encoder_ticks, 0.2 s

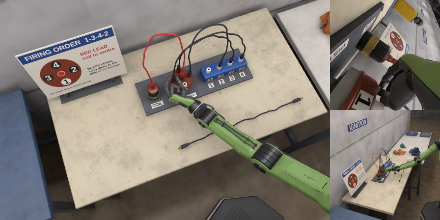R joints 46 5 29 21 -84, 815 -266 117, 76 -64 5, 64 76 9, 13, tips 9 32 124, 22 59 125, 2 61 126, -10 43 56. Torso joints 789. Base. Camera 519 151 1242, 20 -24 -95, -78 -63 0
2567,2104,2379,2284,1093,13,9,32,124,22,59,125,2,61,126,-10,43,56,789,0,0,2048

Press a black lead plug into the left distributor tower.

2531,2101,2437,2294,1096,20,10,29,123,22,64,125,2,65,125,-10,42,57,789,0,0,2048
